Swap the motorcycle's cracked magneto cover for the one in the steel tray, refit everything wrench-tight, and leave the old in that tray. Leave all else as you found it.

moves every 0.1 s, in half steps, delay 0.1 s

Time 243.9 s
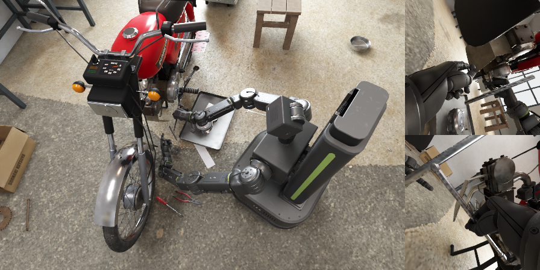C562 R434830455450578538420442513000t508536602i516530600m505538553r492536547l482535543e545797460 L428839422559465573571480433000t542426576i523392594m504452596r491467579l482470562e470807344

Lt499492492i500493493m500463483l488446492
Ri501499499 Lt498497496i500500499m500492493
Rt507503500 Lt500501501i498514509m500507504r501500499
Rt506503500i502498499 Lt502502502i497535512m500527510r502516508l501506504
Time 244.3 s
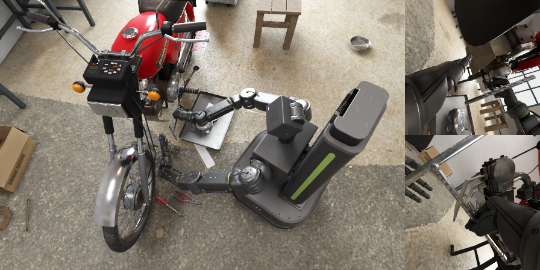C562 R434830455450578538420442513000t508536602i516530600m505538553r492536547l482535543e545797460 L428839422559465573571480433022t547413562i523380582m504377591r485384588l465401576e470807344

Rt507504499i501499499 Lt504505504i497543505m500543506r503535508l505523508
Lt505505503i498536497m500541497r503543500l507535504
Li499518495m500525494r502533493l507532497
Rt507505499i501500500 Lt504503501i500507496l504519494
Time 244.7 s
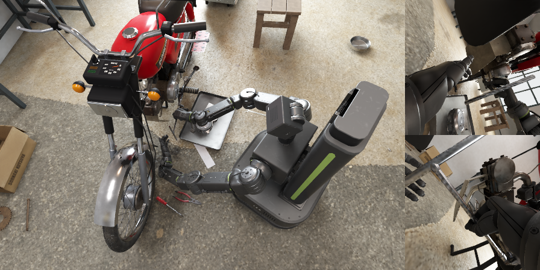C562 R434830455450578538420442513000t508536602i517528599m505538553r492536547l482535543e545797460 L428839422559465573571480433000t550417566i519425592m504418599r488418596l470423583e470807344

Lm500504498r500505497
Ll500503498
L509492508500500503500i500501500l500501499
L521484524502498507500
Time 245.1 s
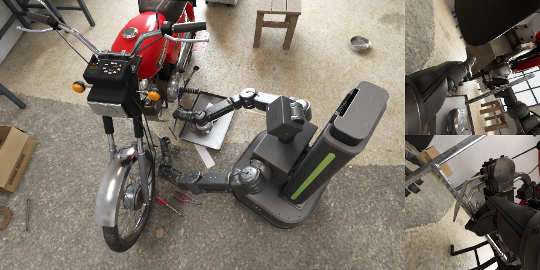C562 R434830455450578538420442513000t508536602i517528599m505538553r492536547l482535543e545797460 L428839422559465573571480433000t553419567i519432588m504429594r489434589l474442577e470807344

Rt508505499 L538474541502498513500
L553466555504498517500
L559466551501498517500e484478476
Rt509505499 L558470537501498511500
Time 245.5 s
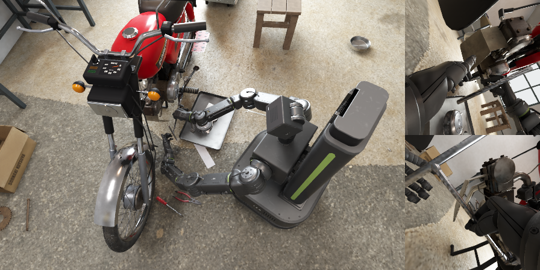C562 R434830455450578538420442513000t508536602i517528599m505538553r492536547l482535543e545797460 L433836428560467573573485433000t554420567i519433588m504430594r489434589l473442576e468805340

Ri500501501 L548478521
L536484508
L524490503
Ri500499500 L513494501
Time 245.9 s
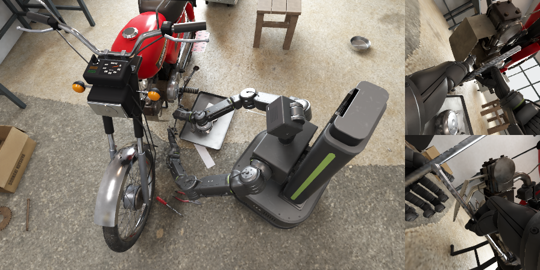C562 R434830455450578538420442513000t508536602i517529600m505538553r492536547l482535543e545797460 L441832433561470573574489434000t554420567i519433588m504430594r489434589l473442576e467802336

hold
hold
hold
Rt511518493i503487491m500500502r500499501l500500501 Li500511494m500512493r500511494l501509495
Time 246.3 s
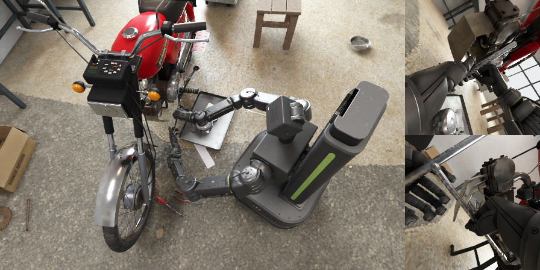C562 R434830455450578538420442513000t508536602i516530600m505537553r492536547l482535543e545797460 L443831433561470573574489434000t554420567i519433588m504430594r489434589l473442576e466802334

Rt513532480i507475476
Rt515541466i510469461 Li500510493m501511493r501511493l501508494
Ri508472466m500500501 Li499508492m501510492r501509492l501507493
Rt512535471i506477473r499501499l500500499 Li500507492m500509491r501508492l501506493
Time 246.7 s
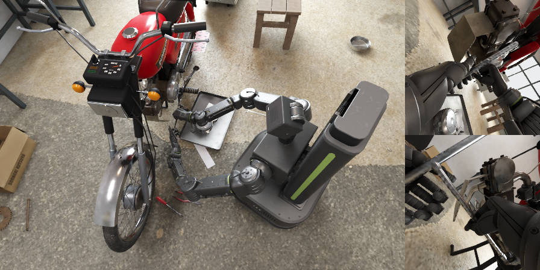C562 R434830455450578538420442513000t510541600i518523595m505538551r492535548l482535544e545797460 L443831433561470573574489434000t554420567i519443582m504441587r489445583l474451571e466802334

Ri505480478 Li500507492m500508491r500507491l501505493
Rt512534473 Li500506492m500506491r500506491l501504492
Rt511532475i505479475 Li500505491m500505490r500505491l500503492
Rt510531477i506478474 Li500505491m500505490r500505490l500503492
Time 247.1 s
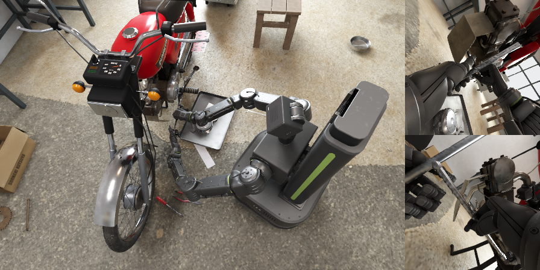C562 R434830455450578538420442513000t511543598i518522595m505539551r491536547l481535543e545797460 L443831433561470573574489434000t554420567i519451573m504451577r490454573l475457563e466802334

Li500505491m500505490r500505490l500503492
Li500504491m500505490r500504490l500503492
Li500500501m500500501r500500501l500500501
Lt499499500i500500499m500500499r500500499l500500501
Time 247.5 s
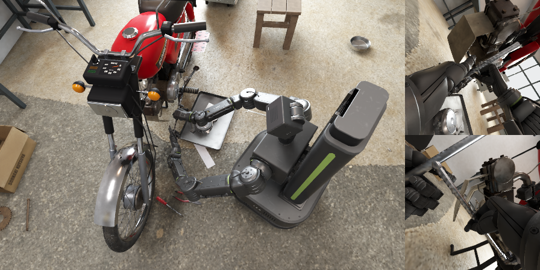C562 R434830455450578538420442513000t511544598i518522594m505539551r491536547l481535543e545797460 L443831433561470573574489434000t554420567i519458561m504458563r490461559l475461551e466802335

Ri505480476 Li500500499m500500499r500500499l500500499
Lt497499500m500500497r500500498l500500499
Lt497499500i500500497m500500497r500500498l500500499
Lt497499500i500500497m500500497r500500498l500500499
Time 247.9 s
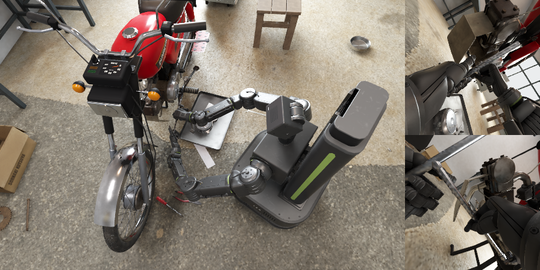C562 R434830455450578538420442513000t511544598i518521593m505539551r491536547l481535543e545797460 L443831433561470573574489434000t552418567i519458560m504458561r490461558l476462551e466802335

Lt496498499i500500497m500500497r500500497
Li500500497m500500497
Rt509530477i505480477 Li500500496m500500496r500500497l500500498
Lm500500496r500500497
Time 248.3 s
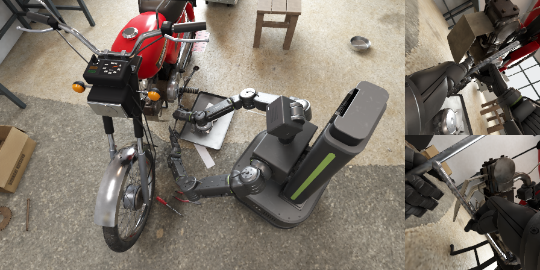C562 R434831455450578539420442513000t511544598i518521593m505539551r491536547l481535543e545797460 L443831434561470573574489434000t548417566i519458559m504458557r490461555l475462550e466802335

Lt502501500i500500496m500500496r500500497
Lt504502501i500500496m500499496r500500497l500500498
Lt506503501m500499496r500499497
Li500500496r500499497
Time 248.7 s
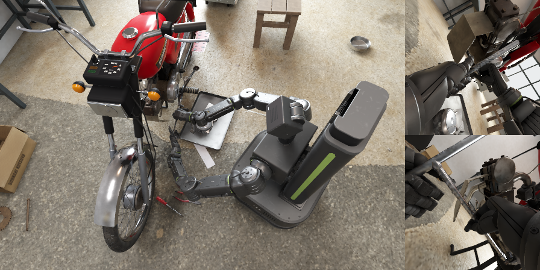C562 R434831455450578539420442513000t511545597i518522594m505539551r491536547l481535543e545797460 L443831434561470573574489434000t549417566i519459558m504458555r490461552l475462548e466802335

Lm500499496r500499497l500500499
R501498498 L500498494l500500499
R500498482 L499500477500500503500i501500496m500499496r499499497
R503498463 L499502459502500507500l500500499
R517500454 L508506448504500517500m500499496r500499497l500500499
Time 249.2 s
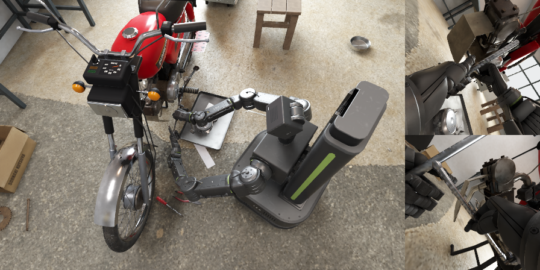C562 R434831454450578539420442514000t511545597i518521593m505539551r491536547l481535543e545797459 L444831433561470573574489433000t553419566i519459557m504459553r490461550l475462546e466802334

R531502455t509530478i505480478m501499501 L519510451505500528500i500500496r500499497
R543504460 L530514457507500535500m500499496l500500499
R546506466e522512517 L534514461507500538500r500499497
R547506467i506479475 L536514462507500541500i500500496m500499496l500500499
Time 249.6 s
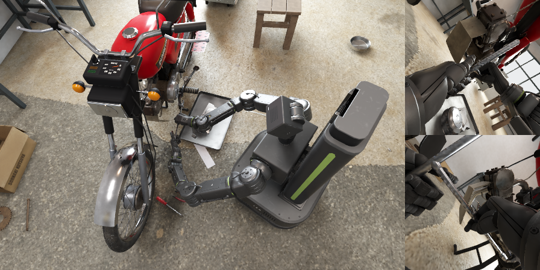C562 R437831447450577539420442513000t511544598i518522595m505539551r491536547l481535543e546800459 L446833425565477572575500433000t553419566i519460556m504459553r490461549l475462546e466802327

R549506468 L536514462507500541500r500499497
R549506468 L533512465507500541500l500500499
R549506468 L533514465505502539500i500500496m500499496r500499497
R549506468i505480478 L533512465505502539500l500500499
